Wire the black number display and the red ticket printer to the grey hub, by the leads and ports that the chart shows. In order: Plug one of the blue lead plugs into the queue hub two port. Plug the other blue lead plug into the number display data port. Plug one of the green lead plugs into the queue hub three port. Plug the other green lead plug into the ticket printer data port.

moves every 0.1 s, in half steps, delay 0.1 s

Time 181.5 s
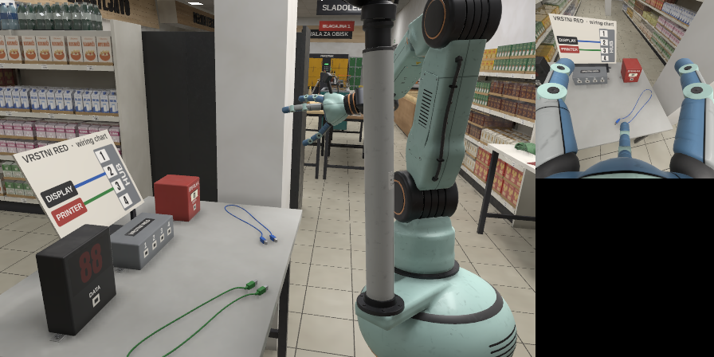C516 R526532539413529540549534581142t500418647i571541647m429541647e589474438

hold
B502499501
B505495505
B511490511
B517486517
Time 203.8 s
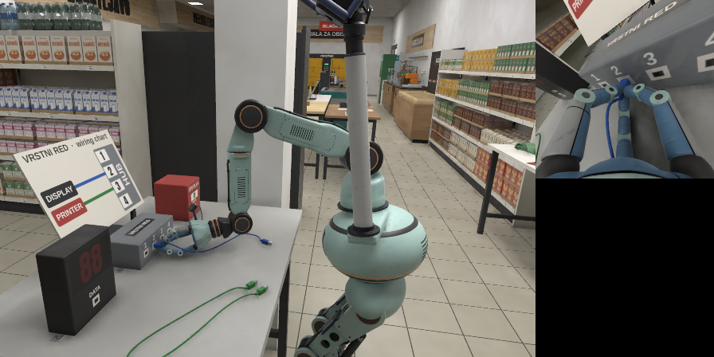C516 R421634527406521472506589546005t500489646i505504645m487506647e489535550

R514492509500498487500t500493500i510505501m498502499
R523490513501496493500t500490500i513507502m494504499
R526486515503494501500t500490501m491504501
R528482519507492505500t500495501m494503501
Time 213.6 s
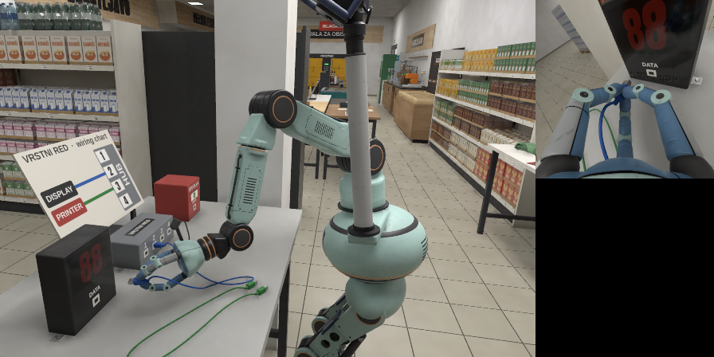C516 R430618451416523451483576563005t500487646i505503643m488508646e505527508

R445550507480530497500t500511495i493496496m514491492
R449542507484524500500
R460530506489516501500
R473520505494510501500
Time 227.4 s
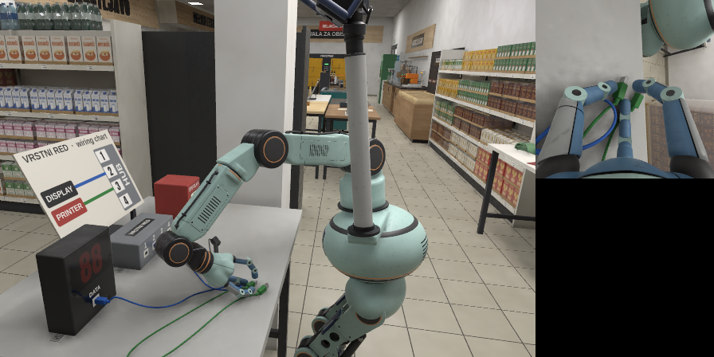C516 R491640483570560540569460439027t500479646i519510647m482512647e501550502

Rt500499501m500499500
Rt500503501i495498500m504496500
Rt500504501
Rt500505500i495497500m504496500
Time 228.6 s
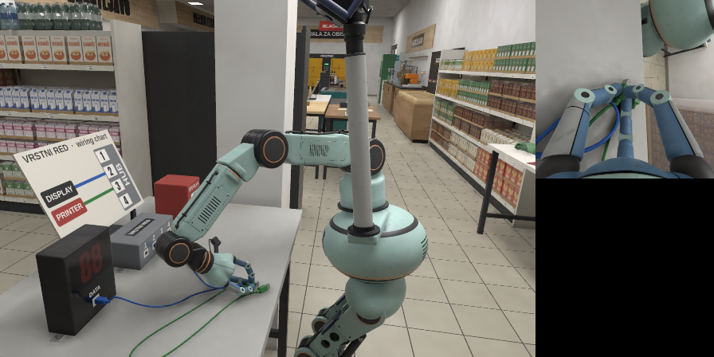C516 R491640483570560540569460439005t500488647i505503644m490509647e501550502

Rt500509496i495497497m511491494
Rt500510495i494496496m512490493
Rt500511494i492495495m514489491
Rt500513494i491494494m515488490
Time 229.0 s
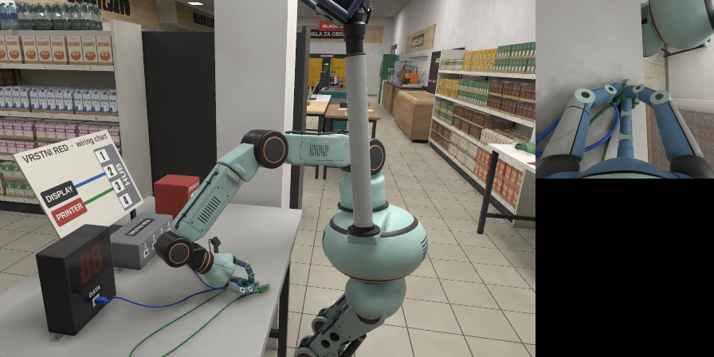C516 R491640483570560540569460439006t500487647i505503644m489509647e501550502

Rm516488490
hold
Rt500513493i490494493
R500492500501500502500
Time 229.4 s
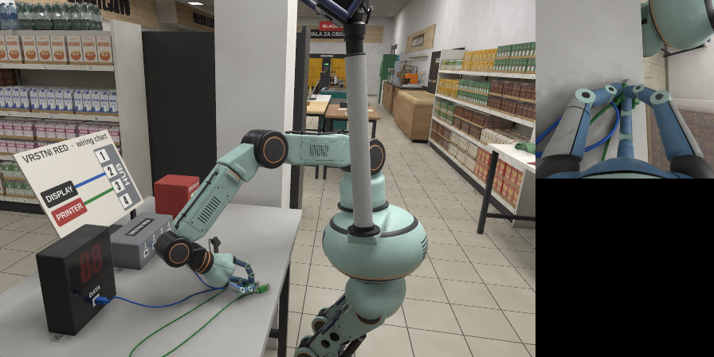C516 R491640483570560540569460439005t500488647i505503644m490509647e501550502

R500482500502500504500
R502472499503504510500t500511495i493495496m513489492
R502466499507510517500t500509495i495497497m511490493
R500462500510518527500
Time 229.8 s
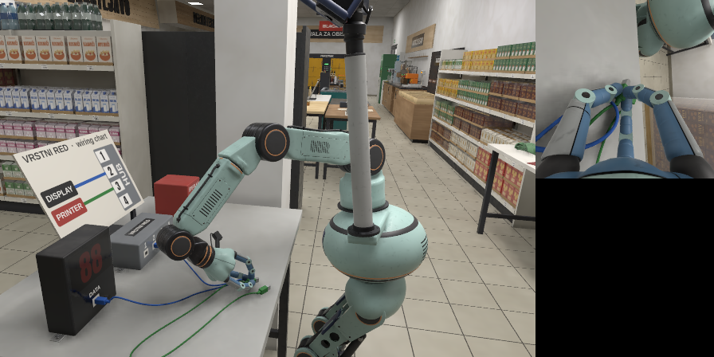C516 R491636483568562540569464438005t500488647i504503644m490509647e501546503

R499458503512524535500
R498452508512530539500t500510495m512490493
R493452513512538543500m511490493
R488454520510548547500m512490492
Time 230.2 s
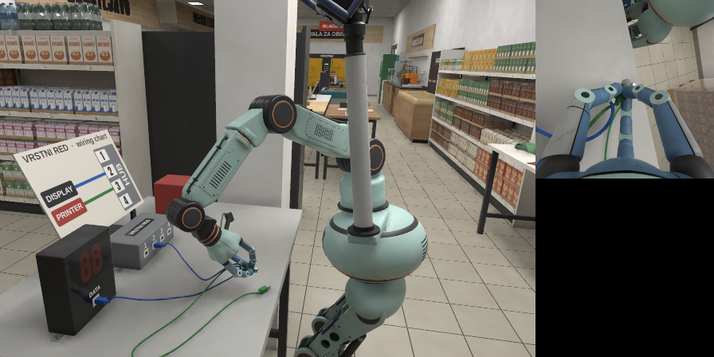C516 R491627484556576533561489422005t500487647i504503644m490509647e506528507

R485458526509556550500
R481466533508562548500t500512494i493496495m514489491
R479474536506566545500t500513494i492495495m515488491
R475480538502568542500t500513493i491495494m516488490
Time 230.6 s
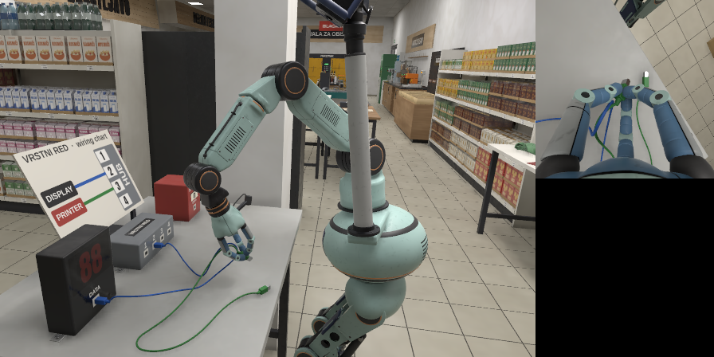C516 R487619490537591518522510403005t500488647i504503644m490509647e513507518

R473482542500570541500
R467486552501570540500
R461488562505574543500
R457490564500576543500
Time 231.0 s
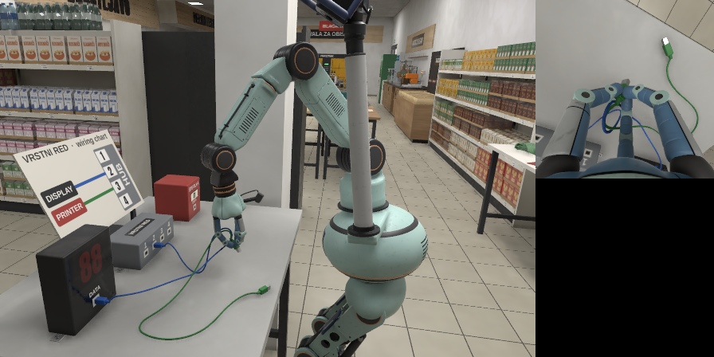C516 R479616500512599505466509406004t500488647i504503644m490509647e521495531

R462490559494574540500
R469492548486572533500
R479494536479570528500
R486496528471568522500
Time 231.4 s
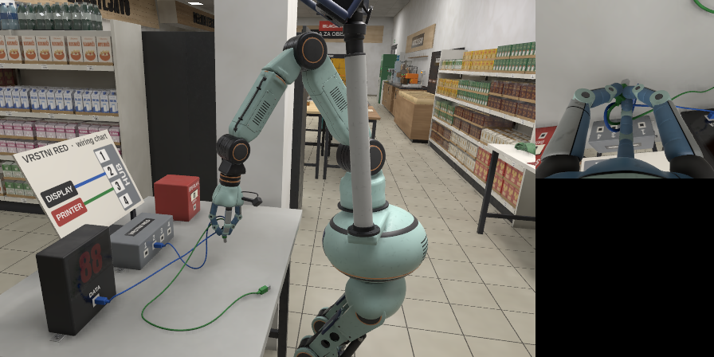C516 R471614511486599498422488439004t500488647i504503644m490510647e528487540

R489496522465566519500
R487498523463566516500
R484500525462566514500
R478500530465564515500
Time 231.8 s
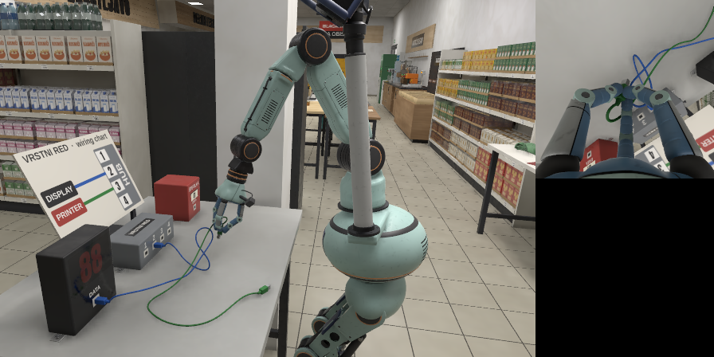C516 R467613516469594484406467489004t500488647i504503644m491510647e532484547

R475500538466564516500
R471502547467564515500
R467504557466568516500
R464506563465568519500
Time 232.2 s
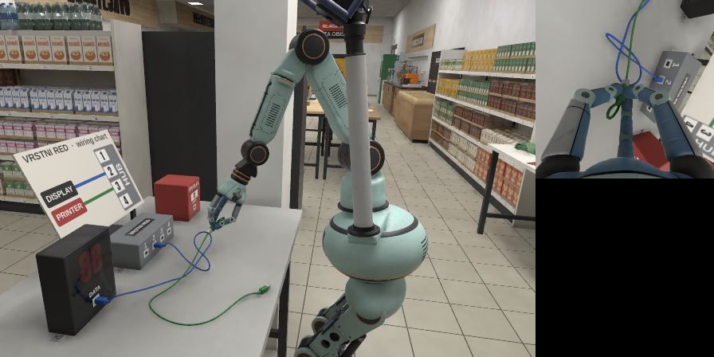C516 R461613525449584480419461543004t500488647i504503643m491510647e531484551

R465508562462566518500
R466510550457562517500
R466510534450558516500
R470512512437550514500
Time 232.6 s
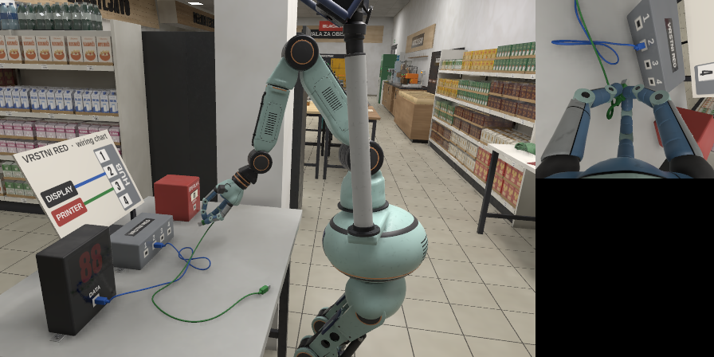C516 R453615537431571485455475586004t500488647i504503643m490510647e525488554

R476516493424542511500
R474522494423540510500
R466526505428540509500
R465530510431538510500
